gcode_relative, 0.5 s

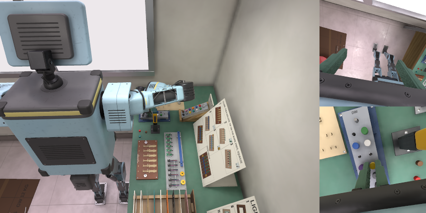R 262 -365 52, 0 -25 -97, -100 1 0, 13. L 418 261 475, 0 0 -100, 0 -100 0, 110. Base. Camera -574 -401 1146, 63 -2 -77, -3 -100 0

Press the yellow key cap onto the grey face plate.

T1 G91 G1 X0.0 Y0.8 Z-12.1 A0.0 B0.0 C0.0 S0.0
